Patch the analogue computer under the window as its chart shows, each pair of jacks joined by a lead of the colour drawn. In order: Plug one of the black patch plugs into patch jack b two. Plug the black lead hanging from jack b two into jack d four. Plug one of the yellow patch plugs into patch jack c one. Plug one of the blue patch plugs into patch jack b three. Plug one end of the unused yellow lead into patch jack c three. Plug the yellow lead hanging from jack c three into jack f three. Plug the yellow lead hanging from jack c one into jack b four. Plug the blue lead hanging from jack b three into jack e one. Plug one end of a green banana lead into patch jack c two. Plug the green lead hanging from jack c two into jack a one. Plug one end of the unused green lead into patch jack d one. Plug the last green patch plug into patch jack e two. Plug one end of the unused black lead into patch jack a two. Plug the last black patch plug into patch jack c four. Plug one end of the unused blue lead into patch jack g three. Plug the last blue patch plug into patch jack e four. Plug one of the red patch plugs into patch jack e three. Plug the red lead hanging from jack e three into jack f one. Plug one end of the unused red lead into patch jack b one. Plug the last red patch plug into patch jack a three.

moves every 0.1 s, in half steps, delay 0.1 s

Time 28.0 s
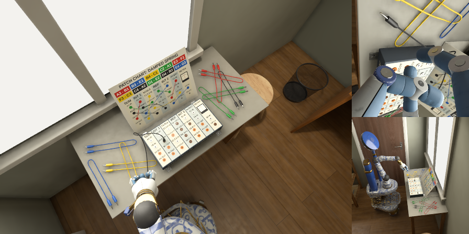C568 R472708272483587547470450581026t500528602i515509647m485509647e517667171

R501414502
R501452502
R501484502
hold
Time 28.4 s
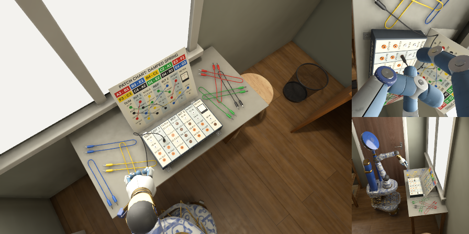C568 R472693272483587547470450581026t500528602i515509647m485509647e517666174

hold
hold
R500494500e497494497
R500480500e497480497
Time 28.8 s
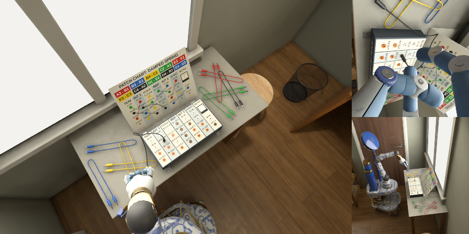C568 R472693272483587547470450581026t500528602i515509647m485509647e517666174

R500466500e499466498
R500456500e499458503
R500448500e500458504
R500452500e499458503
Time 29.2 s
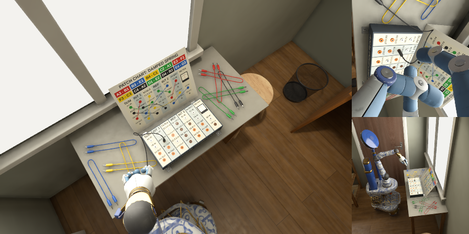C568 R472683272483587547470450581026t500528602i515509647m485509647e516657175

R500458500e500458500
R500458500e500458500
R500458500e500458500
R500458500e500458500
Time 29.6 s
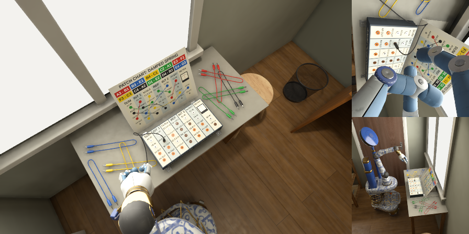C568 R472674272483587547470450581026t500528602i515509647m485509647e516650175

R500460500e500458500
R500460500e500458500
R500458500e500458500
R500464500e499460498
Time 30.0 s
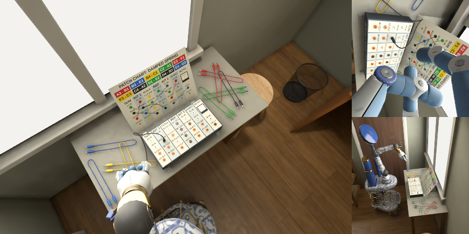C568 R472664272483587547470450581026t500528602i515509647m485509647e516639175

R500474500e500462496
hold
hold
hold
